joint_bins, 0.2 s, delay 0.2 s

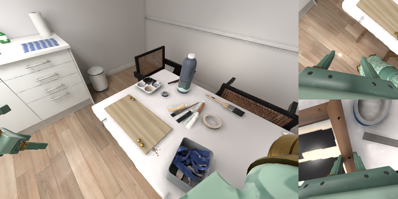R joints -43 14 99 72 87 -115 -75, -228 -625 810, 2 0 -100, 25 -97 1, 32. L joints 59 50 -51 102 98 -92 19, 538 234 939, 28 -31 -91, -76 -65 -1, 80. Torso joints 324. Base. Head -29 44. Camera 143 -39 1364, 63 -35 -69, -48 -88 0

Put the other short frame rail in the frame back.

130 129 127 124 124 133 123 0 128 128 128 128 128 128 128 185 128 128 128 128 128 128
